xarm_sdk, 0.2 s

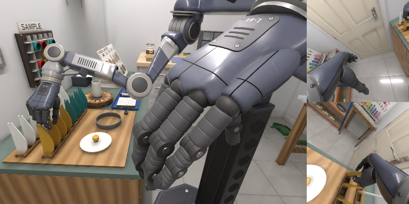R 602 -137 144, 5 -3 -100, 42 91 0, 6, tips 15 31 124, 16 61 125, 6 43 75, -10 40 66, -21 39 60. L 361 313 358, 0 0 -100, -100 0 0, 96, tips 15 12 123, 21 -106 124, 4 -106 125, -13 -107 122, -28 -104 102. Base. Camera 461 433 485, -34 -83 -44, -93 35 5
right.set_servo_cartesian([601.7, -136.6, 144.3, -179.8, 3.5, 155.1])
right.set_gripper_position(57)
right.move_thumb(15.1, 30.9, 124.2)
right.move_index(15.8, 61.4, 125.1)
right.move_middle(6.2, 43.3, 74.8)
right.move_ring(-9.9, 40.1, 66.3)
right.move_little(-21.4, 39.1, 60.1)
left.set_servo_cartesian([360.7, 312.6, 358.2, 180.0, -0.2, -90.0])
left.set_gripper_position(850)
left.move_thumb(15.1, 12.0, 123.1)
left.move_index(21.1, -105.7, 124.2)
left.move_middle(4.0, -106.2, 125.3)
left.move_ring(-12.5, -106.9, 121.5)
left.move_little(-28.1, -104.4, 102.2)
base.move(0.0, 0.0, 0.0)

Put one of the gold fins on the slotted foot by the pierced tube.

right.set_servo_cartesian([619.8, -125.8, 127.5, -179.9, 3.9, 158.6])
right.move_thumb(15.0, 31.1, 124.2)
right.move_index(15.7, 61.9, 125.1)
right.move_middle(6.2, 43.2, 74.8)
right.move_ring(-9.2, 40.1, 66.2)
right.move_little(-21.1, 39.1, 60.5)
left.set_servo_cartesian([360.9, 312.3, 358.3, 180.0, -0.2, -90.0])
base.move(-0.1, 0.2, 0.0)
